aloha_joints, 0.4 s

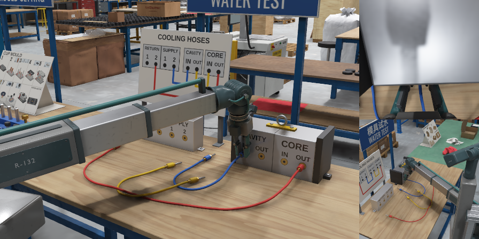R joints -51 95 176 205 6 -82 -23, 592 707 60, 7 24 -97, 96 -27 0, 18. Torso joints 567. Base. Camera 812 -578 610, -31 90 -32, 95 32 -1
[-0.892, 1.658, 0.176, 0.205, 0.097, -1.425, -0.410, 0.18, 0.567, 0.000, 0.000, 0.000]

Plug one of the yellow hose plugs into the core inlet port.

[-0.891, 1.659, 0.175, 0.205, 0.098, -1.432, -0.410, 0.33, 0.567, 0.000, 0.000, 0.000]
